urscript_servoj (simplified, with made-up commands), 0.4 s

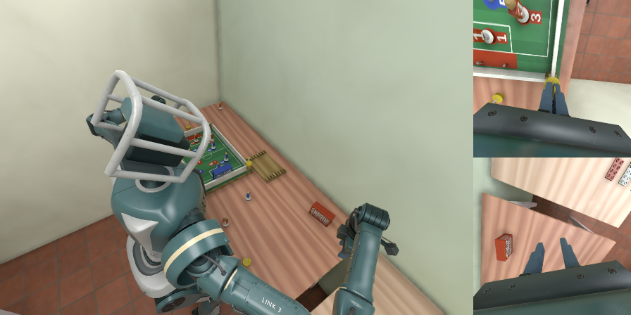R joints 98 67 -90 95 -86 96 -96, 461 -388 208, 1 0 -100, -84 -54 -1, 32. L joints 96 117 -103 99 86 -83 -114, 210 620 98, 0 0 -100, -99 13 0, 3. Torso joints 387. Base. Camera 8 -433 925, 38 58 -72, 84 -54 1
right: servoj([1.7061, 1.1779, -1.5738, 1.6505, -1.5097, 1.6811, -1.6686])
right: rq_move(181)
left: servoj([1.6756, 2.0356, -1.7970, 1.7344, 1.4994, -1.4429, -1.9943])
left: rq_move(249)
set_torso([0.387])
set_base([0.000, 0.000, 0.0000])

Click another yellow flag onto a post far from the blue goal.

left: servoj([1.6733, 2.0331, -1.8084, 1.7323, 1.4986, -1.4291, -1.9928])
left: rq_move(255)
set_base([0.000, 0.000, 0.0001])
